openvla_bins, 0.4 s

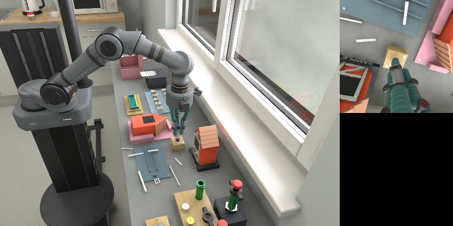R 32 73 998, -2 81 59, -97 -16 20, 16. Camera 1557, 1 -81 -58

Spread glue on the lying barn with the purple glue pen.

128 123 125 128 128 128 17
